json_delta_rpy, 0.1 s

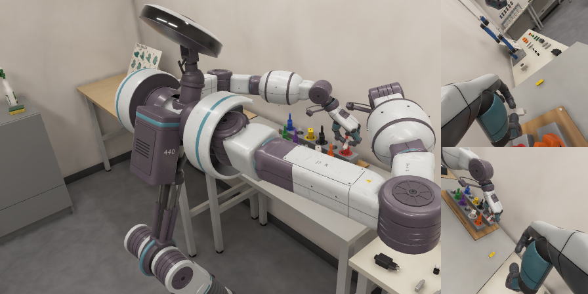R 534 -402 324, 0 0 -100, 97 25 0, 15, tips 25 33 133, 26 83 135, 9 54 93. L 738 -173 166, 24 0 -97, -7 100 -2, 4, tips 25 -40 133, 28 -73 136, 9 -55 79. Base. Camera -563 -899 1008, 56 67 -50, 73 -68 -9

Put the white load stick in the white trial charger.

{"right": {"grip": 0.13}, "left": {"position": {"x": -0.8, "y": 13.6, "z": 5.4}, "rotation": {"roll": -0.3, "pitch": -3.6, "yaw": -5.1}, "grip": 0.00}}
